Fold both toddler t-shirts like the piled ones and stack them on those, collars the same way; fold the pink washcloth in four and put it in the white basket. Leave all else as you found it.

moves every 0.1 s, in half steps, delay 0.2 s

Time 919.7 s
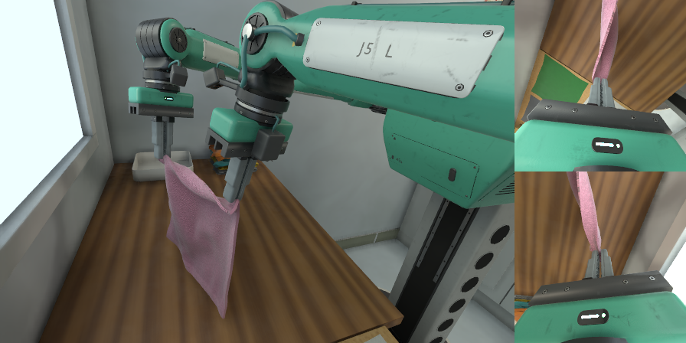C524 R454546367498598480428484433005e506506455 L491547329478598501573515566002e570502263

R503474517499510501500 L489468497
R503478514499508501500 L490472499499502501500
R501484507 L496482499499502501500
R503494503 L500492500
hold
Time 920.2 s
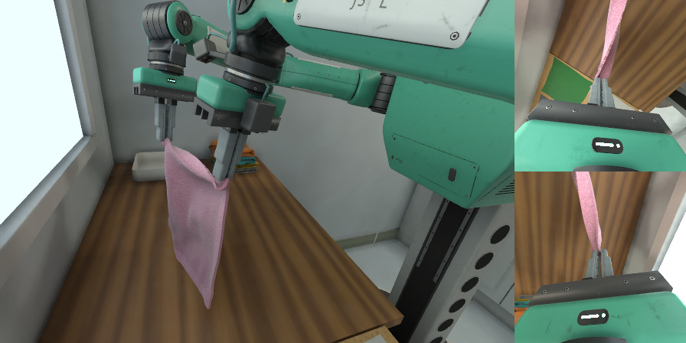C524 R454540370496598478423483439005e507504459 L488540328478597500575517564002e568499266

hold
R501498501
hold
L503500500
hold
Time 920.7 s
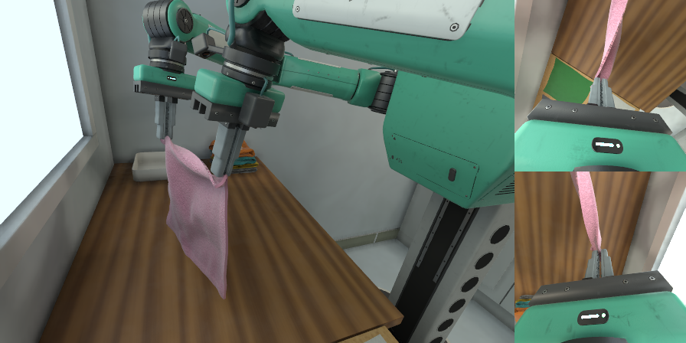C524 R453541370496598478423483439005e507504459 L488540328478597500575517564002e568499266

hold
L503498500
hold
hold
hold
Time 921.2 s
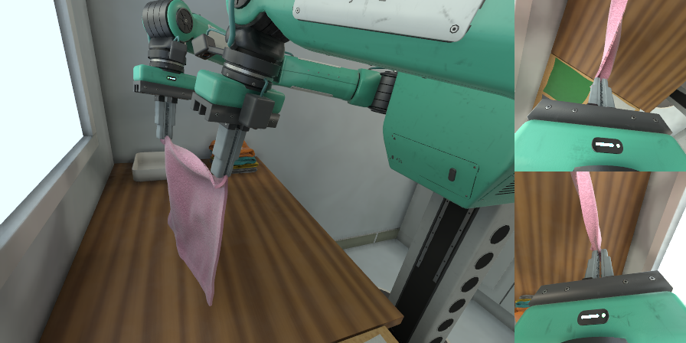C524 R454541370496598478423483439005e507504459 L488540328478597500575517564002e568499266

hold
hold
hold
hold
hold
